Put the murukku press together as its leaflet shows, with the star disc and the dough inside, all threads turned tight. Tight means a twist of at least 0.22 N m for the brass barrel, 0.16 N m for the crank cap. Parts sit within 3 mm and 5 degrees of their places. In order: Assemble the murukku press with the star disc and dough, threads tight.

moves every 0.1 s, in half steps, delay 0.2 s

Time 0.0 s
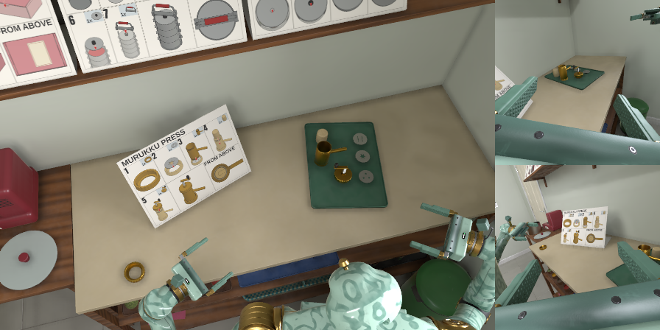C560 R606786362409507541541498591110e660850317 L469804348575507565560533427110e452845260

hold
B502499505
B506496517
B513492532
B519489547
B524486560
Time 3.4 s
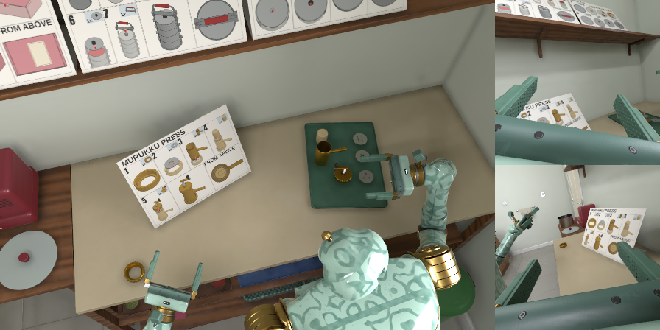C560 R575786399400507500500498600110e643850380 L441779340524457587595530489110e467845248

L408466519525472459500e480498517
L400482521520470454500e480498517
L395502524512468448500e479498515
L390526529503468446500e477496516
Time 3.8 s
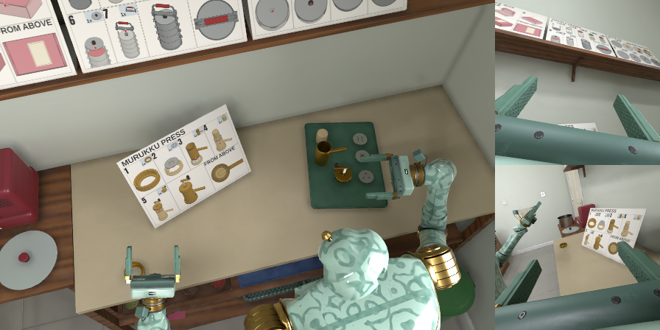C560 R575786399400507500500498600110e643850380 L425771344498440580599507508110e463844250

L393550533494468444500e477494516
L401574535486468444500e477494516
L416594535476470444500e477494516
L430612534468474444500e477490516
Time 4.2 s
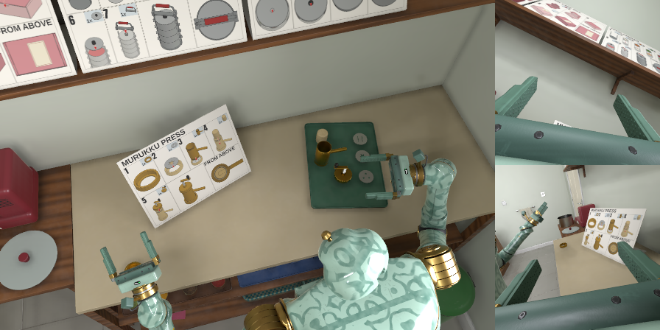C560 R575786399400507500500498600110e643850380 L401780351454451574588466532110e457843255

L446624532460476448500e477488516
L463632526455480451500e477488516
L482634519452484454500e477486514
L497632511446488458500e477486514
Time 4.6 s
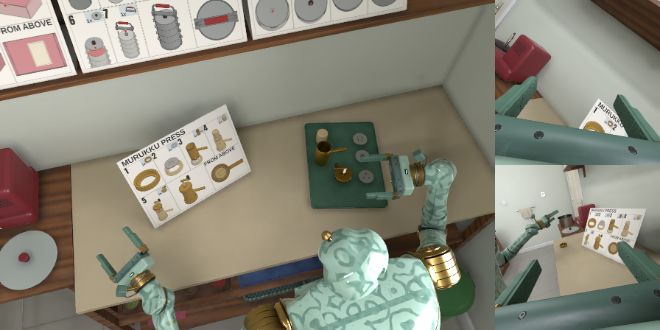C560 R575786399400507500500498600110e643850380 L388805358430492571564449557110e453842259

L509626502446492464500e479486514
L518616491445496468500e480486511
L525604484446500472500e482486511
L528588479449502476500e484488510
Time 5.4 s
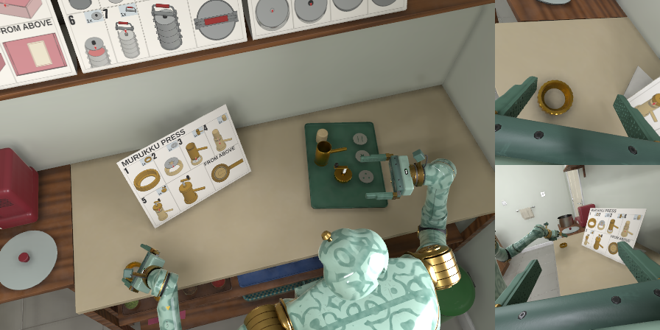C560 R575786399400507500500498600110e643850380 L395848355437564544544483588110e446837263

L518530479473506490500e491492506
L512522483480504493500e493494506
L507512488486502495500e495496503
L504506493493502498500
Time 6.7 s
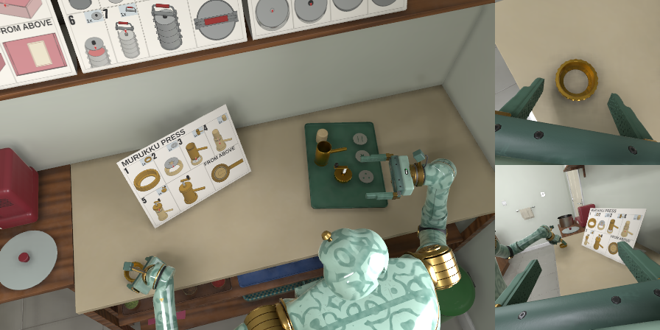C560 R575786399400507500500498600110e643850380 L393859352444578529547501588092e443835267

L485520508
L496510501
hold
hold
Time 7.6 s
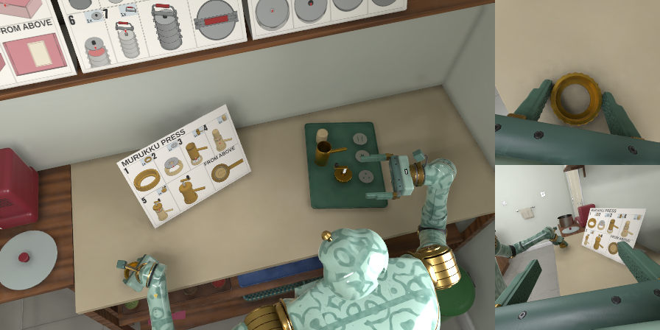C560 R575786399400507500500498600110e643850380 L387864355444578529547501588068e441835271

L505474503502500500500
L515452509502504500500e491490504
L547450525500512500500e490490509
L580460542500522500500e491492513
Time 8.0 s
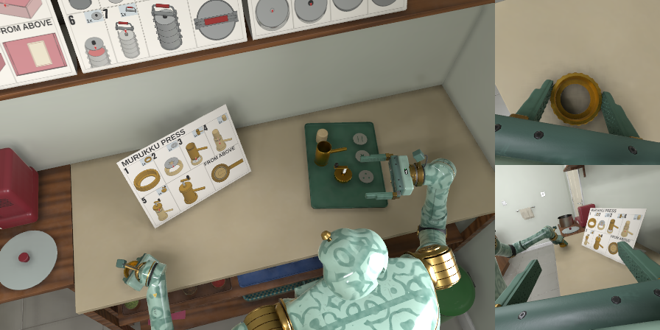C560 R575786399400507500500498600110e643850380 L388861355444577530548500588068e441834271

L602478555500528500500e494498516
L611494559500530500500e496506524
L614502560502530500500e499512531
L614504560501532498500e501518539
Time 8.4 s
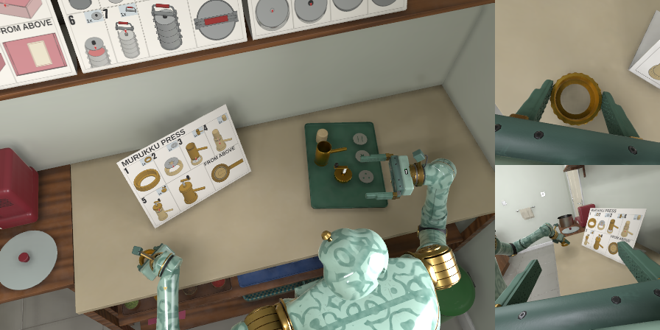C560 R575786399400507500500498600110e643850380 L405854364449577538561501579068e439833273

L616502560501532498500e506524548
L618502559502532500500e512532557
L618502561502532500500e520536563
L616502562501532498500e525538568
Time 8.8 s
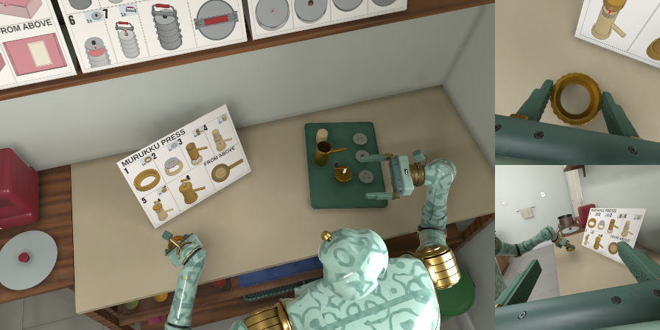C560 R575786399400507500500498600110e643850380 L428855377459577548576500565068e439836281

L616502560501532498500e530538573
L617502558502532500500e535536574
L617500558502532500500e541532574
L617500558500532500500e545528575
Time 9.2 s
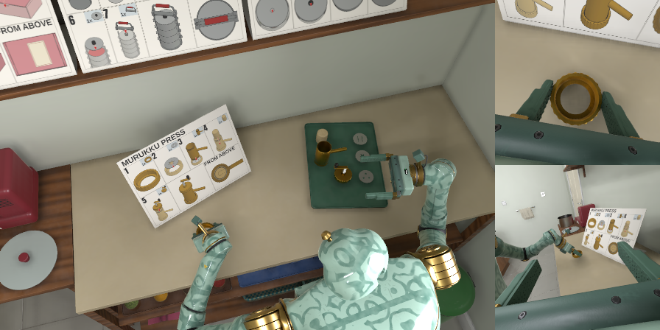C560 R575786399400507500500498600110e643850380 L455857391472577557590500544068e446846299

L615502556500530500500e547524575
L615502558502530500500e549518572
L615500556501532498500e550514570
L615500556501532498500
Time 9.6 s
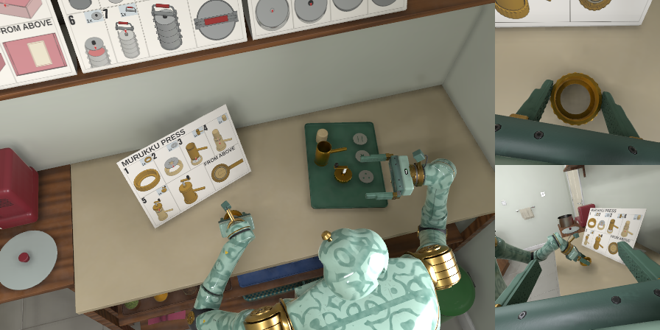C560 R575786399400507500500498600110e643850380 L479857403485577561597501523068e456851315

L612504553501530498500
L603508549502526500500
L579512536502520500500
L553516522502514500500e527504518
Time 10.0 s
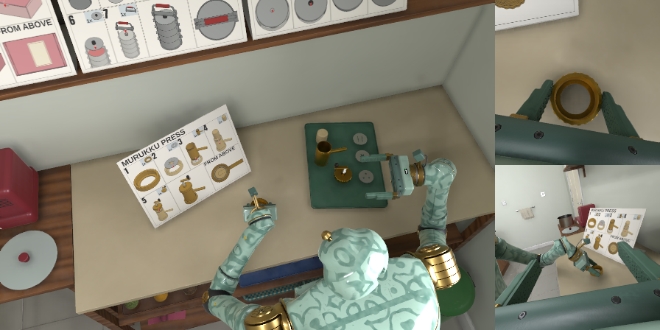C560 R575786399400507500500498600110e643850380 L499858414497578563600500504068e464852326

L525512510e516506504
hold
L500500498500502498500
hold
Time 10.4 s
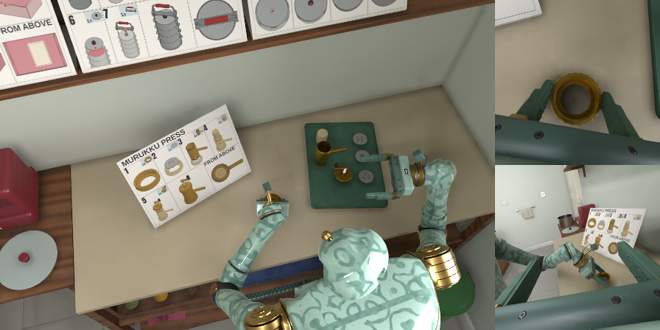C560 R575786399400507500500498600110e643850380 L509861418502577564600501496068e470853331

L500498498500500500500
L500498500
hold
L500504500
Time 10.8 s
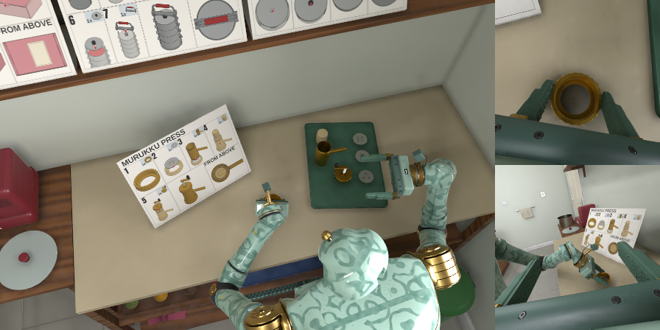C560 R575786399400507500500498600110e643850380 L509861418503577563600500495068e469853331

L500508498
L500510498
L501510498
L501510498
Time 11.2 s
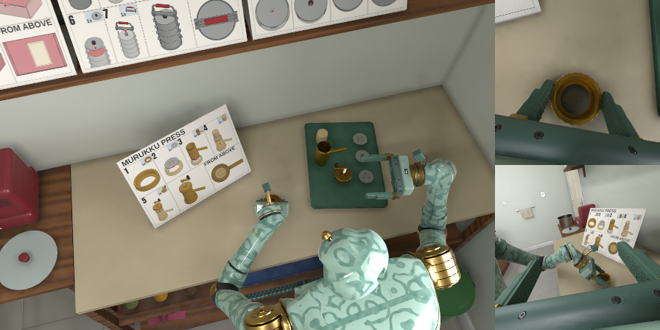C560 R575786399400507500500498600110e643850380 L508863418503577563600500495068e469853331

L500510498
L500508498
L500498498
hold
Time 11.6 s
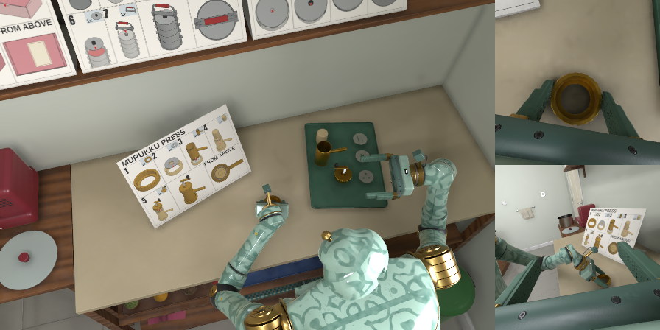C560 R575786399400507500500498600110e643850380 L509864418503577564600501495068e469853330

L500498500
hold
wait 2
L500498500500500500520
hold
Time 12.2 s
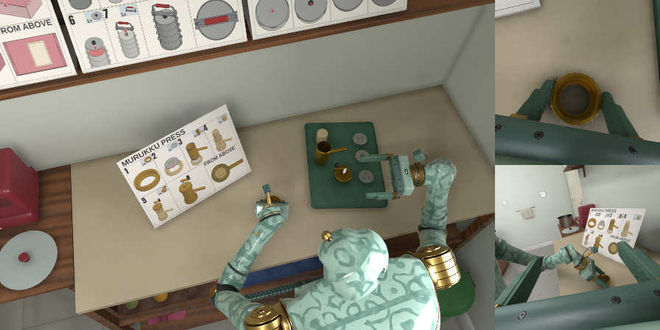C560 R575786399400507500500498600110e643850380 L508864418503577563600500495068e469853330

hold
hold
L501496496
L498478484502500500500
L493460465508504498500
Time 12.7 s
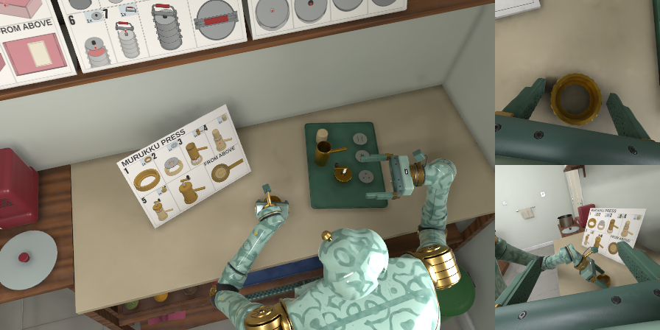C560 R575786399400507500500498600110e643850380 L508864418503577563600500495088e469853330

L480458437524514496500
L468468413540522494500
L463482408548526492500e417494323
L466492414549526490500e428472310
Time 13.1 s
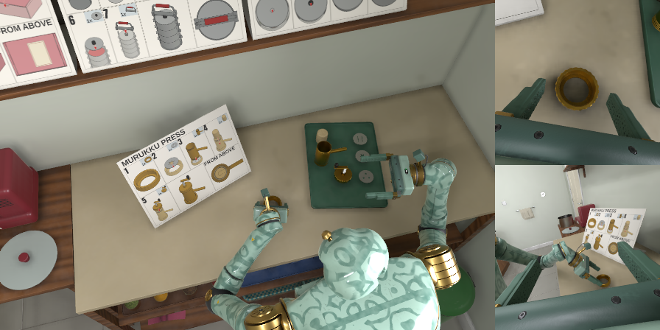C560 R575786399400507500500498600110e643850380 L507858411507572569600499491088e463853323

L472496427543524491500e441452335
L479496441535520491500
L487498464521512495500
L494498485510506498500
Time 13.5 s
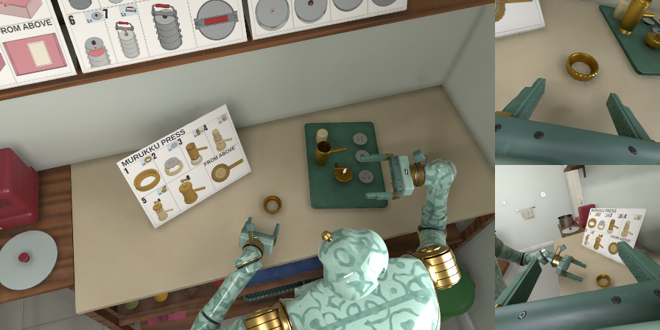C560 R575786399400507500500498600110e643850380 L500856392527544586596500471088e446845282

hold
hold
hold
R500498498
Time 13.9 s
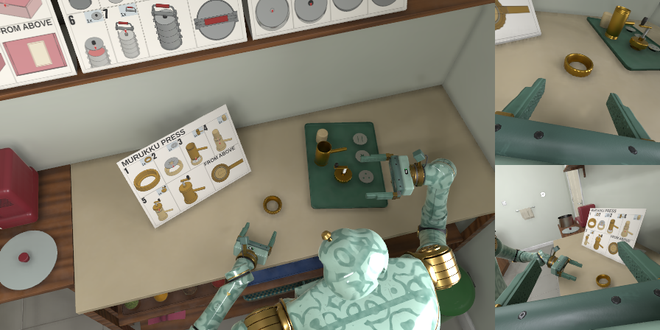C560 R575786399400507500500498600110e643850380 L499856389531537587594500466088e444843279

R497494495502496501500
R493488489507492504500e505494503
R488480484511488510500e511492503
R486472477514484513500e512488507
R483464471516480517500e511486512
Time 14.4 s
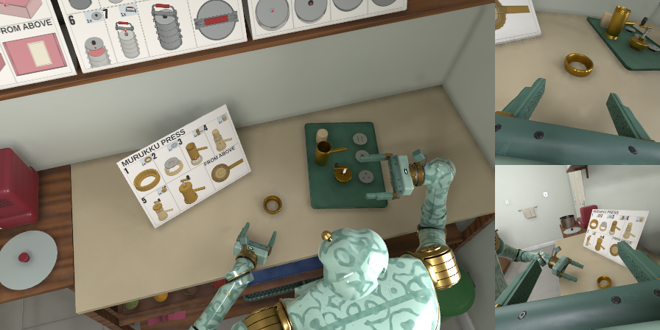C560 R574784398400505497496494600110e644849381 L499856389531537587594500466088e444843279

R482456467517476520500e513482511
R483450465515476527500e515478511
R486442466512476532500e517478512
R487436472507476535500e520474516
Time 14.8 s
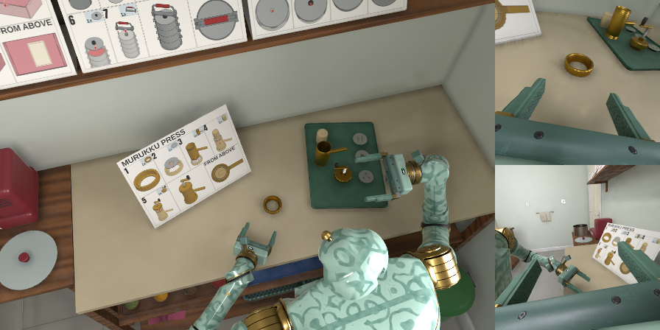C560 R570778393401496484485483597110e646846383 L499856389531537587594500466088e444843279

R488432484501480537500e522470515
R492432500491486539500e522470513
R493432520483494539500e523470511
R489438546474504537500e525468508
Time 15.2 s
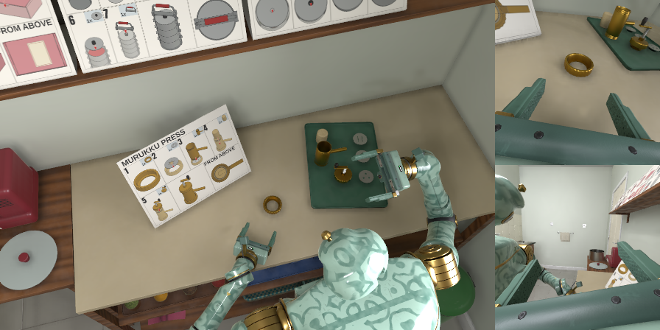C560 R567765387409474467474473593110e650840386 L499856389531538587594500466088e445843279

R485450574465516531500e527466508
R480472602456526523500e530466505
R477498625451536512500e530462503
R476530646449546500500e531460501
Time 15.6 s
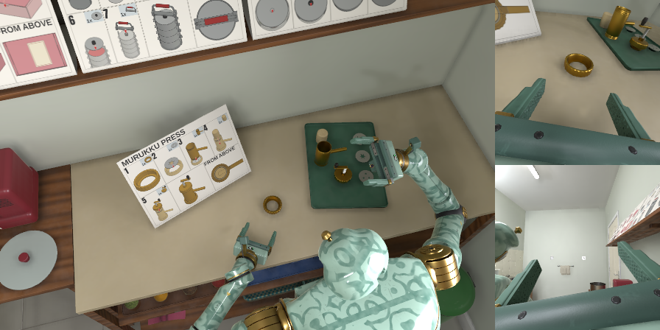C560 R564752398419445480484487598110e657831389 L499856389531538587594500466088e444843279

R481566655447552486500
R488604660446556472500e530462497
R505634653447558462500e532462494
R523662636449556451500e531462492
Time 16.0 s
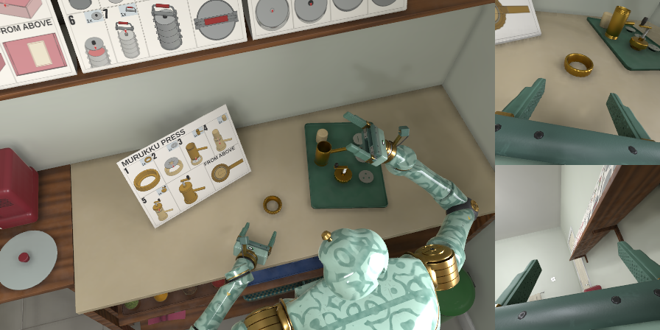C560 R559761429418449527517522596110e663823389 L499856389531538587594500466088e445843279

R542678613451550442500e531462490
R559688588451546436500e529464491
R575686560453538433500e526466489
R587678536455532435500e526472487
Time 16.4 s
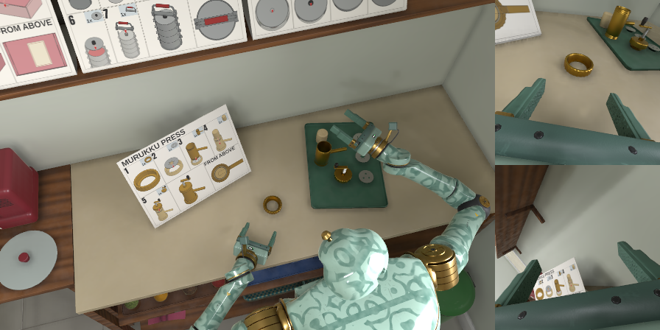C560 R565795455426495567561538570110e669816387 L499856389531537587594500466088e445843279

R594658512458524438500
R592638496461518444500
R587616485463512451500
R577594479467508459500
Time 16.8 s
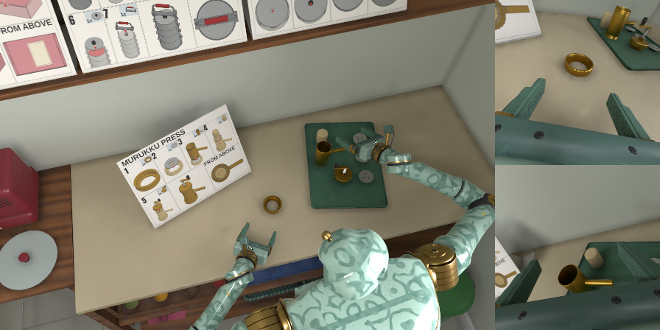C560 R583831461450546574587521545110e673810384 L499856389531538587594500466088e444843279

R566572475473506465500
R550552477479504474500
R535534483485502483500
R518518491491500490500
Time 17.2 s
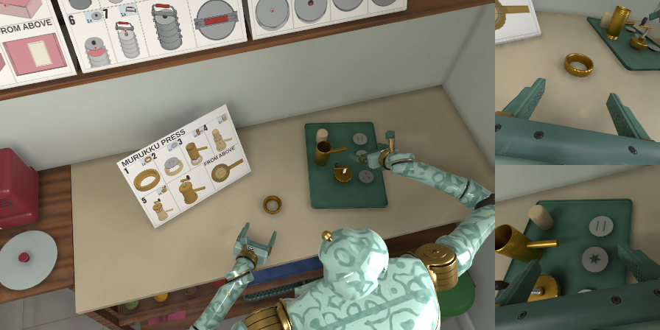C560 R598849457471572564592504538110e676808382 L499856389531538587594500466088e444843279

hold
hold
hold
hold
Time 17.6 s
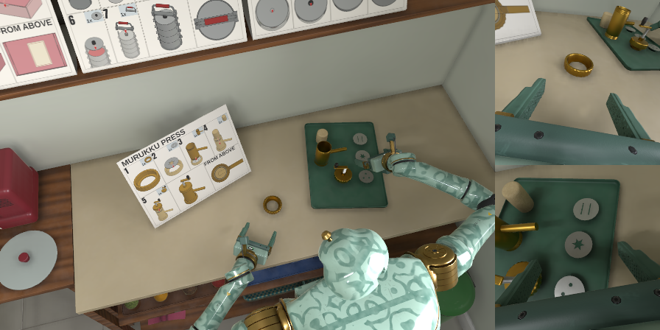C560 R602853455476576560593500538110e676808382 L499856389531538587594500466088e444843279

hold
R500498498
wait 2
R497512511500502500460
R492526525500502500460
R487538538502500500476
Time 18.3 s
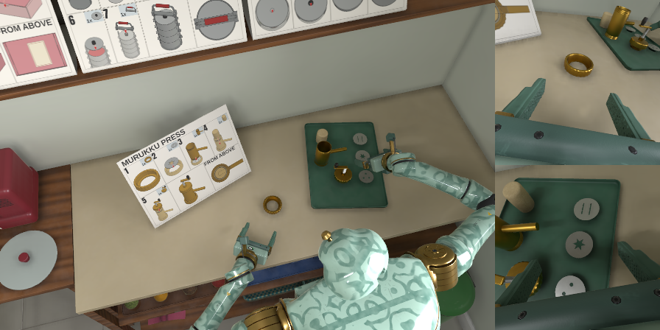C560 R602853456476576560593500537092e675808383 L499856389531537587594500466088e444843279

R484544543502500500500
R486544534
R489538523
R495526514
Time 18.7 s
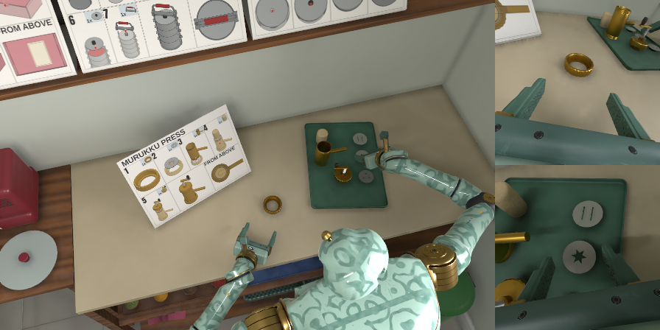C560 R598862464476576560593500537068e669814387 L499856389531538587594500466088e445843279

R499514506
R500506500
hold
hold
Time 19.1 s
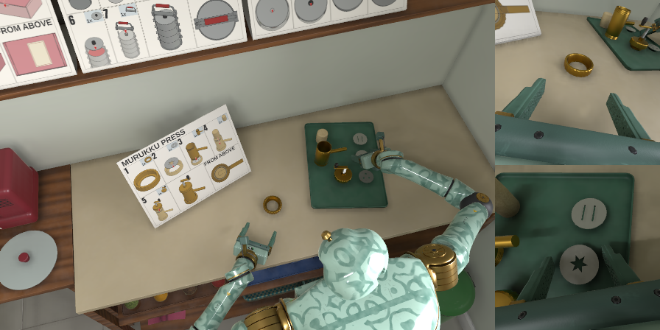C560 R598866466476576560593500537068e668817388 L499856389531538587594500466088e445843279

hold
R502498500500500500476
hold
hold
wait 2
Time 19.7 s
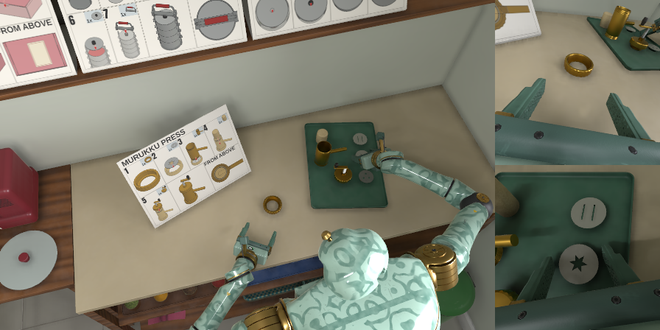C560 R598866465476576560593500537068e668816388 L499856389531538587594500466088e444843279

hold
R500500498
hold
R497486497
R492460494500498500500
R485426487500496500500
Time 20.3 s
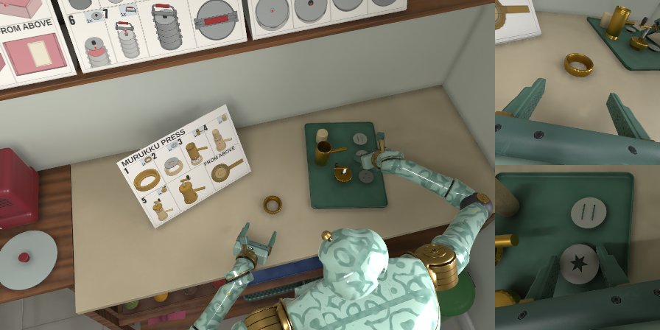C560 R598866465476576560593500537054e668816388 L499856389531538587594500466088e444843279

R472400480498494500500
R453396466498492500500
R430410451500486500500
R410438438500482500500e466486531
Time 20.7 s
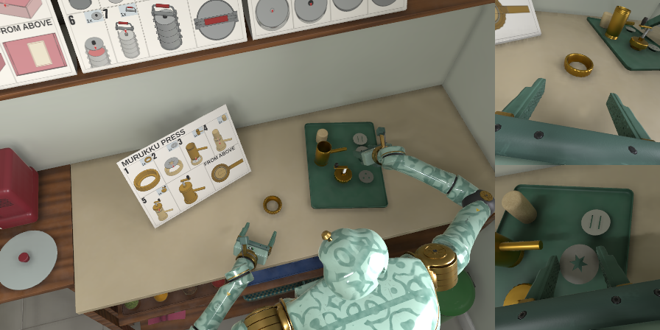C560 R594850462474576559592500540054e667811390 L499856389531537587594500466088e445843279

R396466429500480500500e455496536
R389488425500480500500
R389498425500478500500
R391498424498478500500
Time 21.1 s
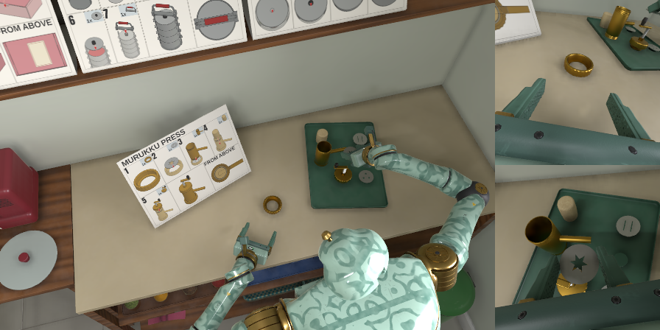C560 R575839449467576556586500551054e659810397 L499856389531538587594500466088e445843279

R390500422498478500500
R390500422500480500500
R390500422500478500500
R392504424500478500500
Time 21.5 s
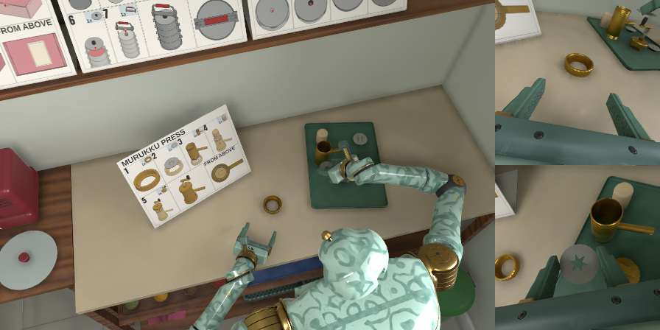C560 R554839436460576550578500562054e647812403 L499856389531538587594500466088e445843279

R393512426500480500500
R402532429500482500500
R418560442500484500500
R440572457500486502500
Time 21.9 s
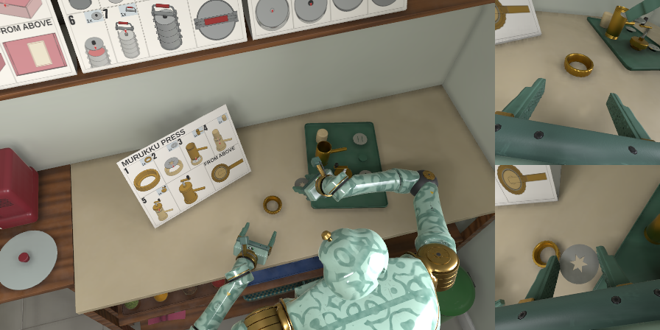C560 R529841418452577543567500574054e622816408 L499856389531538587594500466088e445843279

R465566474500492502500
R486546487
R497522497
hold
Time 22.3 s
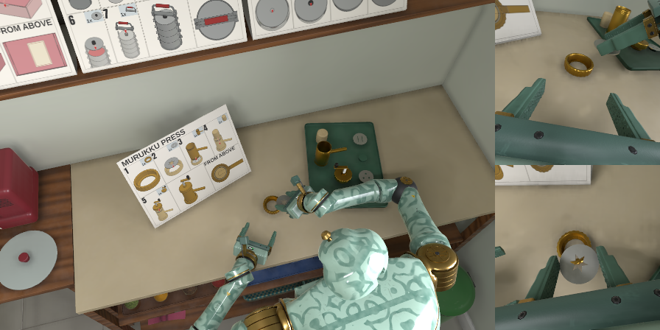C560 R518854410449576540561500579054e615825405 L499856389531538587594500466088e445843279

hold
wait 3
R502498501
hold
hold
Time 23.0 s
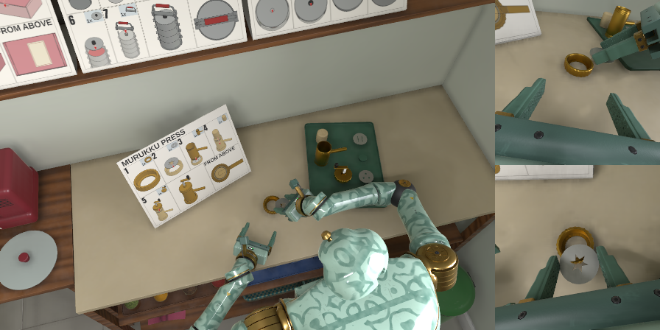C560 R517856410449576540561500579054e615825405 L499856389531538587594500466088e444843279

hold
R485506508
R469514516500498500500
R458520521
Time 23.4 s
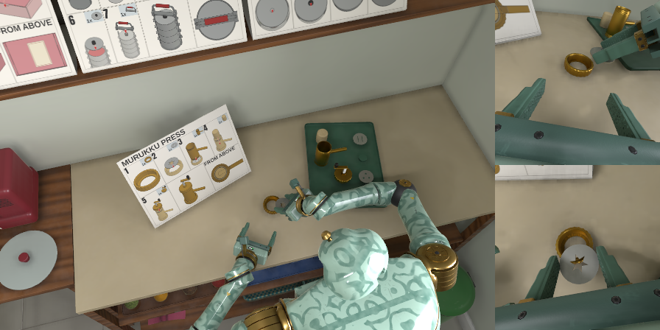C560 R517856410449576540561500579054e615825405 L499856389531538587594500466088e444843279

R462522522
R475522514
R487520507e489516490
R497512503
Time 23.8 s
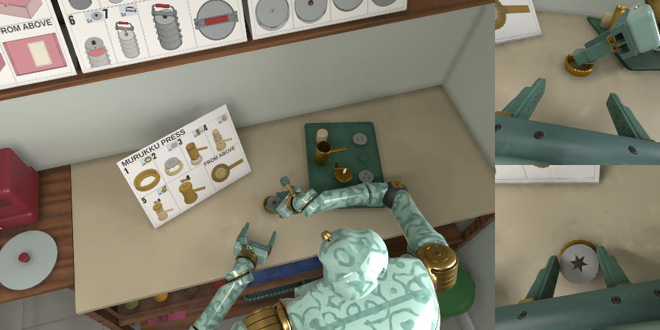C560 R509861414449577539561500580054e609826404 L499856389531538587594500466088e445843279

hold
hold
R500500500500500500525
hold
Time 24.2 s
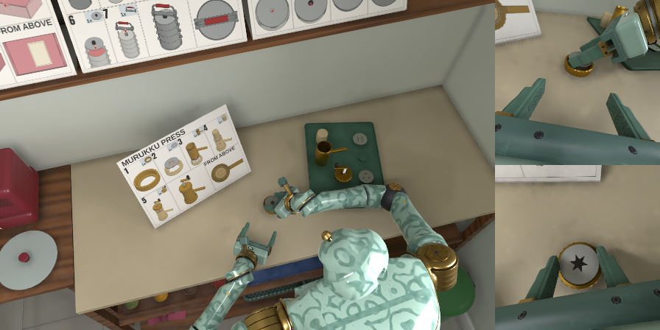C560 R508863415449576539561500580054e608828403 L499856389531538587594500466088e445843279

hold
hold
R501494498
R502476500
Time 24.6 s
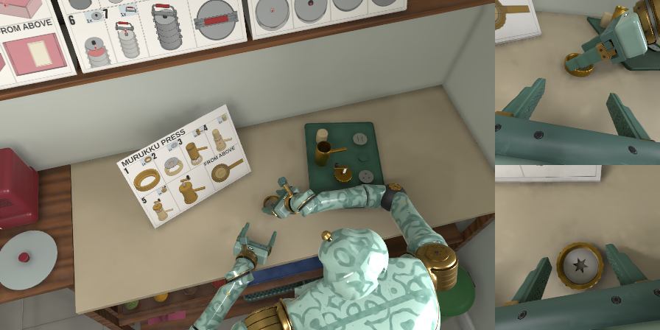C560 R508863415449576539561500580079e608828403 L499856389531538587594500466088e445843279

R508456506497502497500
R527442524492504492500
R550438543488506484500
R569448561483510480500 L502500500
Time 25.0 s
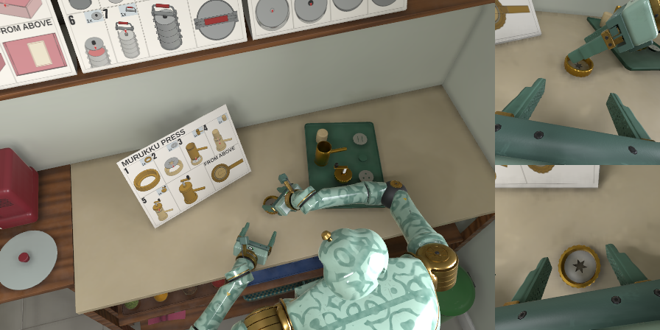C560 R511855417451579538562500579079e609823405 L499856389531537587594500466088e445843279

R577460570480510476500
R582466574477510475500
R584466574477512475500
R584466574478512477500
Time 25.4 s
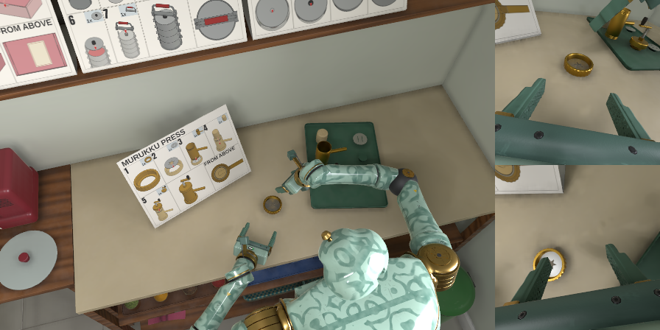C560 R524848429465588531566500575079e614813409 L499856389531537587594500466088e445843279

R582466572476510477500
R582466572476510477500
R582466572476512477500
R579478569478512479500
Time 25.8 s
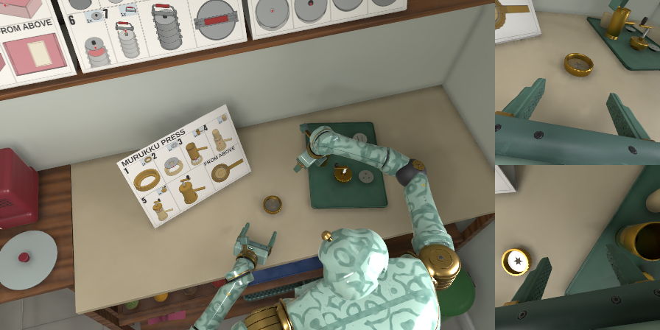C560 R541841445483597517572501570079e618802411 L499856389531537587594500466088e445843279

R571492563479510481500
R550512543486506487500
R526524522494504491500
R510522508
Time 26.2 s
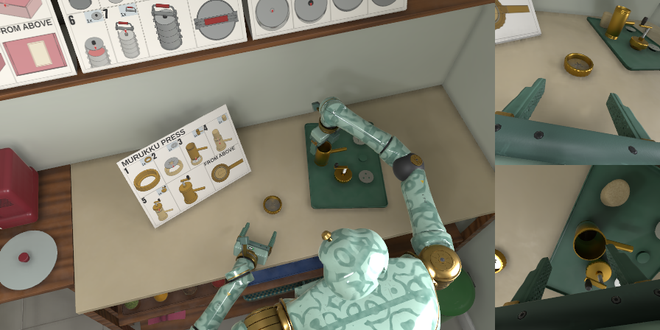C560 R558838460498600501577501564079e612794412 L499856389531538587594500466088e445843279

hold
hold
hold
hold
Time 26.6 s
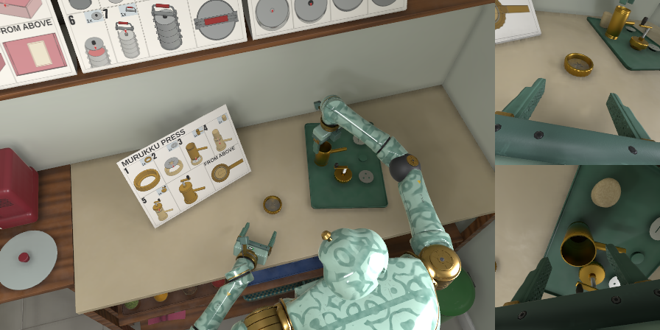C560 R559841461500600500577500563079e611795412 L499856389531538587594500466088e445843279

R500516502
R501534506
R499540504
R499532502
R500518500
